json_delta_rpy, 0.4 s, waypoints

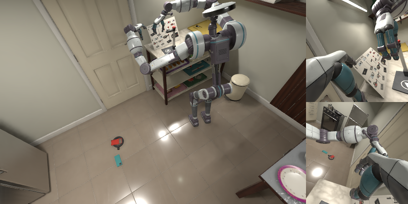R 563 397 1180, 1 4 -100, -11 99 4, 59, tips 21 17 154, 34 97 155, 9 96 155. L 637 565 1161, 30 -39 -87, -76 45 -46, 119, tips 21 14 152, 30 -130 154, 6 -130 154. Base. Camera -1067 736 1976, 63 -5 -77, -22 -97 -11

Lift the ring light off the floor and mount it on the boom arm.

{"right": {"position": {"x": 0.0, "y": -0.2, "z": 3.1}, "rotation": {"roll": 0.0, "pitch": -0.1, "yaw": 0.0}, "grip": 0.47, "thumb": {"thumb_x": 0.0, "thumb_y": 2.1, "thumb_z": 0.0}, "index": {"index_x": 0.0, "index_y": -1.2, "index_z": 0.0}, "middle": {"middle_x": 0.0, "middle_y": -0.3, "middle_z": -1.0}}, "left": {"position": {"x": 0.0, "y": -0.1, "z": 0.0}}, "base": {"forward": 0.0, "left": -0.1, "turn_left": 0.0}}
